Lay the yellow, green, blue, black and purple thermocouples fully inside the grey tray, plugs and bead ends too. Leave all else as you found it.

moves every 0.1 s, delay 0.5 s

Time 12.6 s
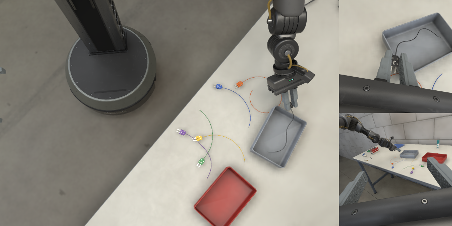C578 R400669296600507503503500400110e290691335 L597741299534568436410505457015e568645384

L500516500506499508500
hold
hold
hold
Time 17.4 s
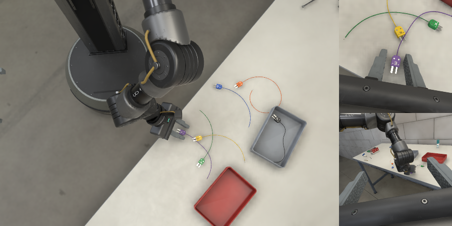C578 R399669296600507503503500400110e290691335 L511754284562574474461500408032e501652308

hold
hold
hold
L500498500
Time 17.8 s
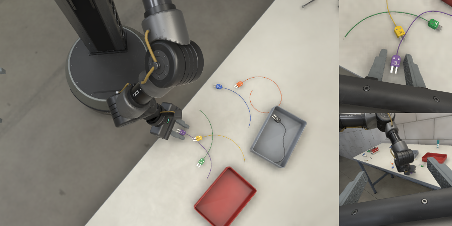C578 R399669296600507503503500400110e290691335 L511754284562574474461500408023e501652308

L500487500
L500473500
L501458501e508465498
L504449501500501500500e506450497
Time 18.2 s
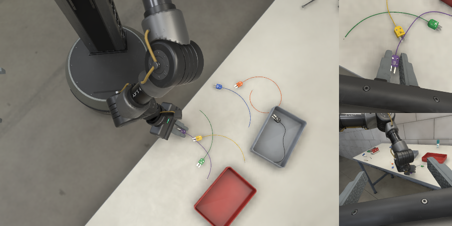C578 R399669296600507503503500400110e290691335 L511753284562574474461500408015e501652308

L515451502500506500500e516448504
L528459504501511500500
L540475505501515500500e557475527
L548489506501518500500e573491541
